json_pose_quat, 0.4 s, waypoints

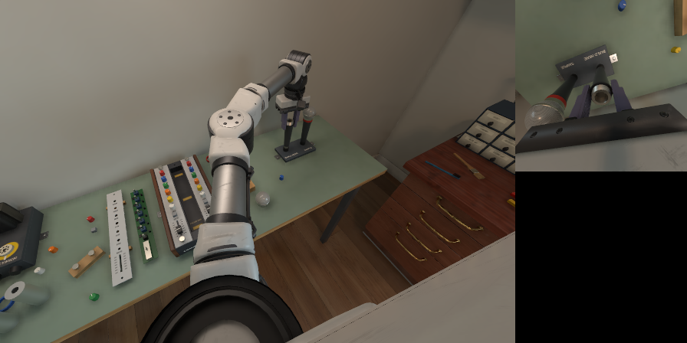R 813 -382 947, 0 1 -100, 0 100 1, 36. Camera 243 -28 1425, 61 -24 -75, -36 -93 0
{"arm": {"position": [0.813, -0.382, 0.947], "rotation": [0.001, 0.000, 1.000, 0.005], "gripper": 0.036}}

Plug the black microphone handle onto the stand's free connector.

{"arm": {"position": [0.813, -0.382, 0.934], "gripper": 0.026}}
